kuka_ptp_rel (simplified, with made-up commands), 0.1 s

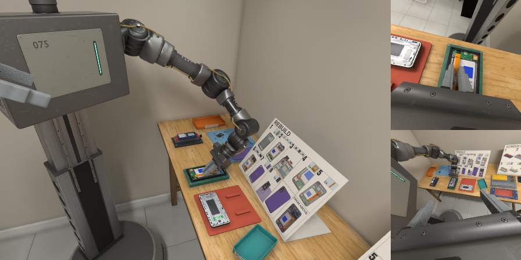R joints 81 60 -34 140 -65 30 -69, 368 -168 590, 10 81 -57, 99 -14 -3, 110. L joints 49 45 -88 56 -73 32 149, 361 364 45, -39 -59 -71, -84 55 0, 12. Torso joints 916. Base. Camera 805 -266 719, -54 67 -51, 77 64 2

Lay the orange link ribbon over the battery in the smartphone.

R: PTP_REL {A1 0.02, A2 0.04, A3 0.04, A4 0.09, A5 0.04, A6 0.02, A7 0.10}
L: PTP_REL {A1 -0.07, A2 0.01, A3 0.11, A4 0.11, A5 0.04, A6 -0.08, A7 0.09}
L: GRIP(22.1)
